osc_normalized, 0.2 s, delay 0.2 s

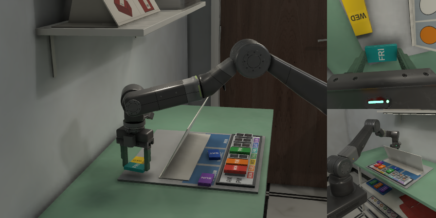R 782 152 44, 1 -1 -100, -98 20 -1, 69. Base. Camera 350 1448 645, 24 -93 -29, -97 -24 -3

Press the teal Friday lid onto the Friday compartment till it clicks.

[-0.272, 0.152, 0.100, -0.100, -0.063, 0.168, -0.10, 0.000, 0.000, 0.000]
